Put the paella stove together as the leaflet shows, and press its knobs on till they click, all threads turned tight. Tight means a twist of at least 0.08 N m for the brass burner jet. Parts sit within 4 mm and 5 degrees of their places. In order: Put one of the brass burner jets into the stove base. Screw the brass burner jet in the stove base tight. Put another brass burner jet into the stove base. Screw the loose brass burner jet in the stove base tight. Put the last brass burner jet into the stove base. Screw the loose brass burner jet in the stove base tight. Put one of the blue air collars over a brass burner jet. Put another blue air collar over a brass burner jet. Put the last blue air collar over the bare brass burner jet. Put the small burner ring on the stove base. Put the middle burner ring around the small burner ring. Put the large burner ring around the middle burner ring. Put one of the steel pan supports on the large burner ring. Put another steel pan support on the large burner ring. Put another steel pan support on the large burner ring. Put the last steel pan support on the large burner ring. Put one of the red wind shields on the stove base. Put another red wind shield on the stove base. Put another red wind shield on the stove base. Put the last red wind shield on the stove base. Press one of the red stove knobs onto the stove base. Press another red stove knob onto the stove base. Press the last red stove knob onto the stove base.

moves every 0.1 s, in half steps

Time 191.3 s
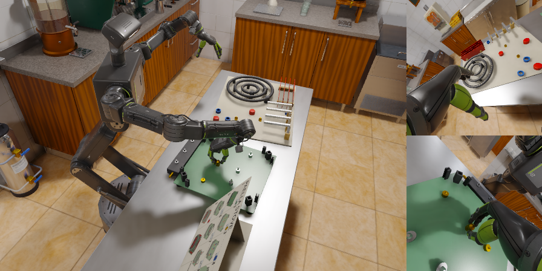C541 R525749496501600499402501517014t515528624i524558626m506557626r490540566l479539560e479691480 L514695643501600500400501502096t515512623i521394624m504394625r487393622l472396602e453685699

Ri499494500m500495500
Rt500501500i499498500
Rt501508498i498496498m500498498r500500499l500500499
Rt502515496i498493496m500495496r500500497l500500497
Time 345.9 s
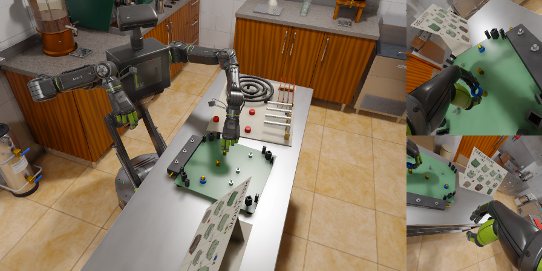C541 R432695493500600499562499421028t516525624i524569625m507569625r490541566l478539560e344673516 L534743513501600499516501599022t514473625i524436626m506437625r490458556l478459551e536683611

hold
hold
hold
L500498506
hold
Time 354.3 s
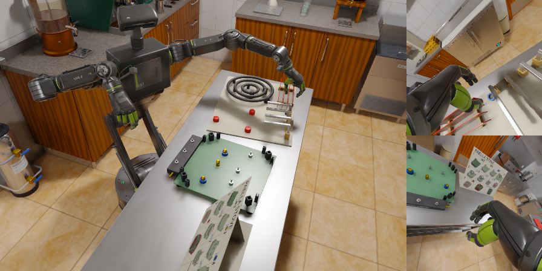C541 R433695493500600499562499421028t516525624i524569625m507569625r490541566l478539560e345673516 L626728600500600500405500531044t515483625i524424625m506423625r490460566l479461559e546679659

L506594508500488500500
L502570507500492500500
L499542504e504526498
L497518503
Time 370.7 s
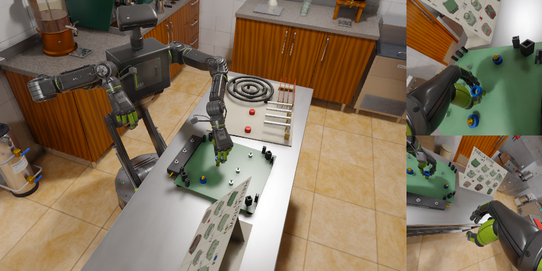C541 R432695493500600499562499421028t516525624i524569625m507569625r490541566l478539560e345673516 L525745496501600501465499594022t515473625i525437626m506435625r490457556l479458551e524686594

L500510503
L500510503
L500508503e494500494
L499510504
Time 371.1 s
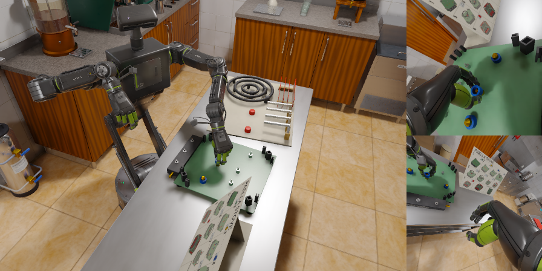C541 R432695493500600499562499421028t516525624i524569625m507569625r490541566l478539560e345673516 L525748496501600501465500594022t515472625i525437626m506435625r490457556l479458551e523686594

L502508504
L502510504
L502508504
L502510504
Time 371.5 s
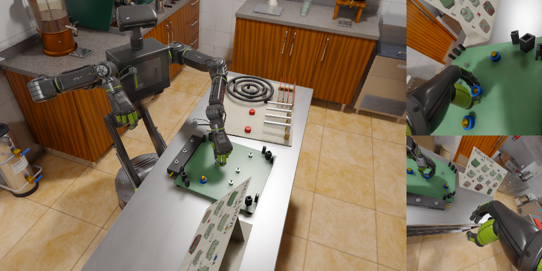C541 R432695493500600499562499421028t516525624i524569625m507569625r490541566l478539560e345673516 L525750496501600501465500594022t515472625i525437626m506435625r490457556l479458551e523687594

L500510503
L500510503
L500508503
L502508504
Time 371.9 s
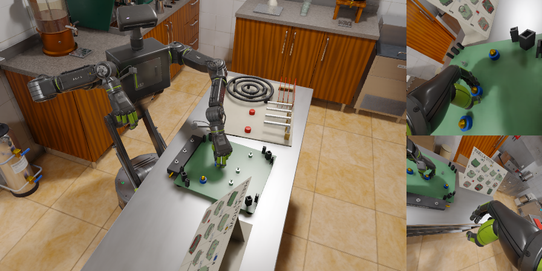C541 R432695493500600499562499421028t516525624i524569625m507569625r490541566l478539560e345673516 L525753496501600501465500594022t515472625i525437626m506435625r490457556l479458551e523689594

L502508504
L500512506
L500498503t502488497i498508498
hold
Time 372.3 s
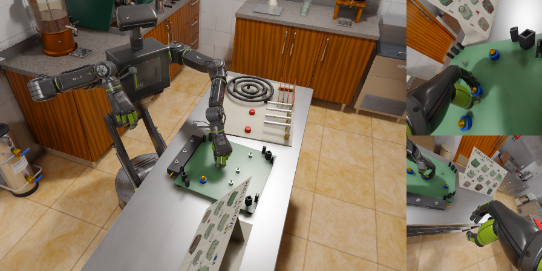C541 R432695493500600499562499421028t516525624i524569625m507569625r490541566l478539560e345673516 L525753496501600501465500594022t516472625i525437626m506435625r490457556l479458551e523689594

hold
hold
L500498506
hold
Lt501493498i499505498m500503499
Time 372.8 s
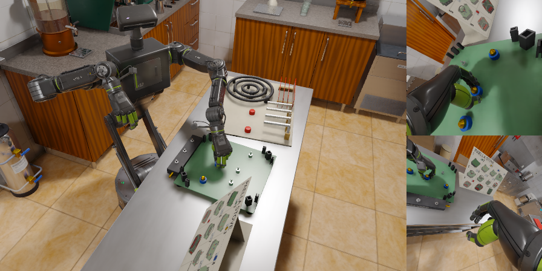C541 R432695493500600499562499421028t516525624i524569625m507569625r490541566l478539560e345673516 L525753496501600501465500594022t516473625i524437626m506435625r490457556l479458551e523689594

Lt500499500i500501500m500501500
L502496504t500502500i500498500m500498500
Lt500504500i500496500m500496500
Lt500507500i500490500m500492500r500501501l500501501
Lt499510500i500485499m500489500r500503503l501502503
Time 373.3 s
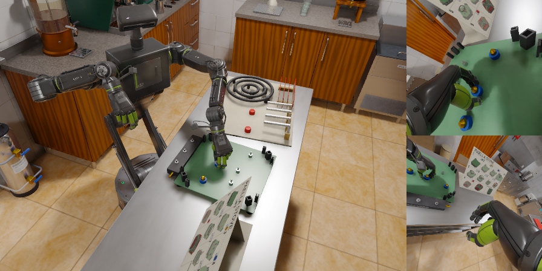C541 R432695493500600499562499421028t516525624i524569625m507569625r490541566l478539560e345673516 L526753496501600501465500594034t516478625i525429626m506429626r490458557l478459551e523689594

Lt499507500i499491499m500493500r500502506l500502505
Lt499503499i499497499l500501503
Lr500500503l500500502
L497496503i500501500r500500502l500500502
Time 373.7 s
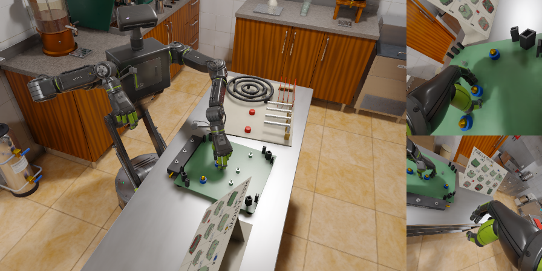C541 R432695493500600499562499421028t516525624i524569625m507569625r490541566l478539560e345673516 L526753496501600501465500594045t515483624i524423625m506424626r490460562l478460556e523689594

Lr500500502
L499498501r500500502
Lr500500502l501500502
Lr500500502
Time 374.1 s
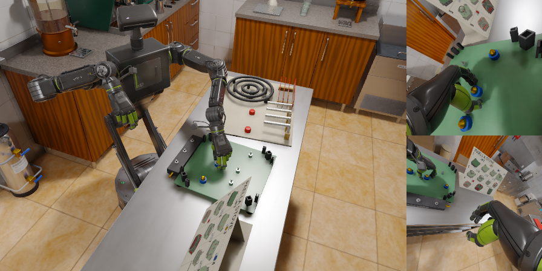C541 R432695493500600499562499421028t516525624i524569625m507569625r490541566l478539560e345673516 L525753496501600501465500594045t515483624i524423625m506424626r490460565l479461558e523689594

L499496504r500500502
L499484504l500500501
L502466504
L500450503
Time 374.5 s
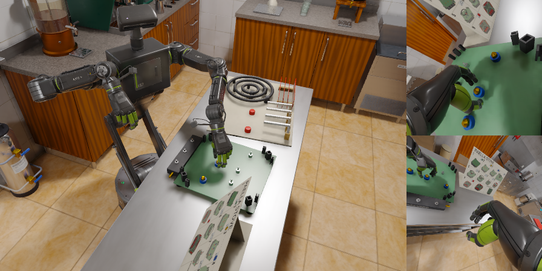C541 R432695493500600499562499421028t516525624i524569625m507569625r490541566l478539560e345673516 L525748496501600501465500594045t515483624i524423625m506424626r490460566l479461559e523688594

L500440503
L499444504
L500456503
L500476503
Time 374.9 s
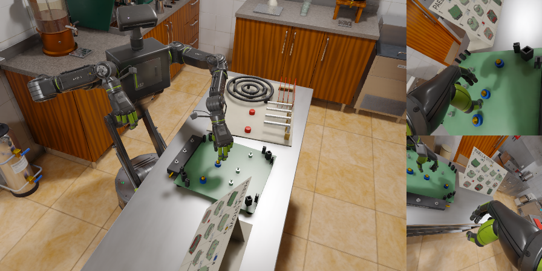C541 R432695493500600499562499421028t516525624i524569625m507569625r490541566l478539560e345673516 L525738496501600501465500594045t515483624i524423625m506424626r490460566l479461559e523683595

L500488503
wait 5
L502498504
hold
hold
hold
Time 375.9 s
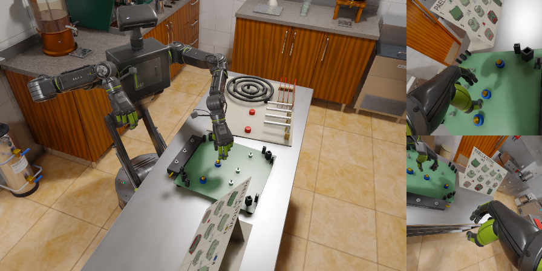C541 R432695493500600499562499421028t516525624i524569625m507569625r490541566l478539560e345673516 L525737496501600501465500594045t515483624i524423625m506424626r490460566l479461559e523682595

B499502503
B495511516
L500498506 B490524534
B485533547
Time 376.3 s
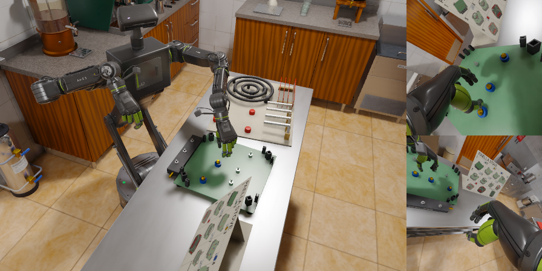C541 R440696496501600500565499424028t516525624i524569625m507569625r490541566l478539560e352673517 L532738504501600502461499592045t515483624i524423625m506424626r490460566l479461559e527682605

B483536551
B486532545
B491521529
hold
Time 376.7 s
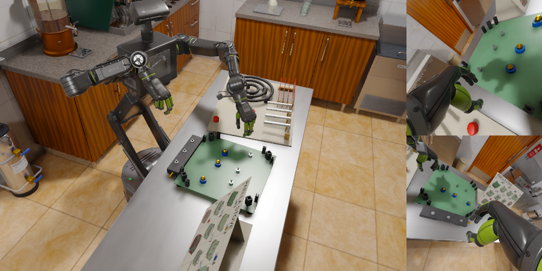C541 R465694518500600498575499434028t516525624i524569625m507569625r490541566l478539560e373673523 L556737537500600500449500586045t515483624i524423625m506424626r490460566l479461559e535682632

hold
hold
hold
hold
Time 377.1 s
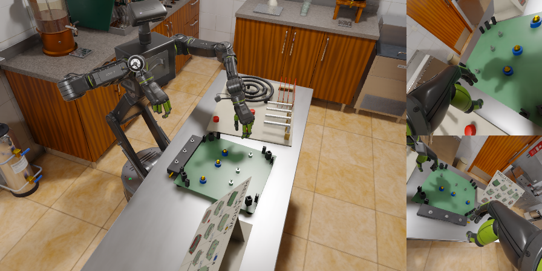C541 R462696513501600500575499434028t516525624i524569625m507569625r490541566l478539560e372673523 L553738533501600501449499586045t515483624i524423625m506424626r490460566l479461559e535683631

hold
hold
hold
hold
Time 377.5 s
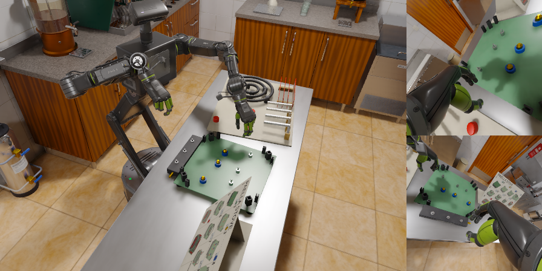C541 R464695515500600499575499434028t516525624i524569625m507569625r490541566l478539560e373673523 L554737535501600501449500586045t515483624i524423625m506424626r490460566l479461559e535682632

hold
Li500499500
Lt500510501i500487499m500493499r500500503l500500501
Lt497529498i499468494m499482498r499495523l501501511
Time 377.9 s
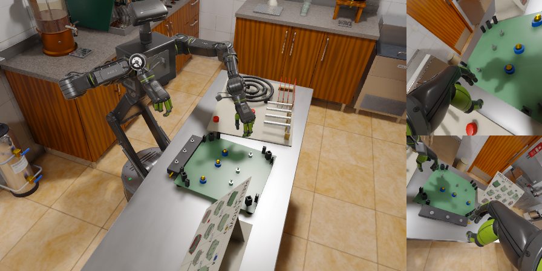C541 R463695515501600499575499434028t516525624i524569625m507569625r490541566l478539560e373673523 L554738534501600501449500586049t515485624i524420625m506422625r490460567l479461560e535682632

Lt500544489i498458487m499464492r495465546l498487536
Lt500539485i497463485m498458487r493424538l493448542
Lt500525485i498477487r497418513l489420516
Lt501512490m499484492r501451495l491431490
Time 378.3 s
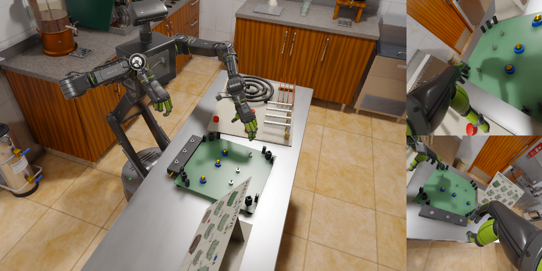C541 R463695515501600499575499434028t516525624i524569625m507569625r490541566l478539560e373673523 L554738534501600501449500586096t514531612i521374610m505378614r484392614l472412606e535682632

Lm499492494r504478491l497464479
Lr502491495l501489489
L503498514500502500500t500494505i500510508m500510508r501506506l504502503
L508498538500510500500t500488510i500512510r500511509l503507508
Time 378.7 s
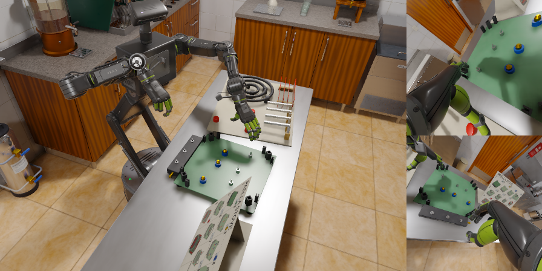C541 R463695515501600499575499434028t516525624i524569625m507569625r490541566l478539560e373673523 L554738535501600501450499586096t515535608i521372609m504372611r487372607l470378586e535682632

L514500566500518500500t500488509i500512509m500511509r500511509l502508508
L519502593499528501500t500491506i500505504l501503503
L522502610499538501500t500500501i500501500m500501500l500503502e549512608
L525504618500544500500t500507495i500501501m500501500e541518614
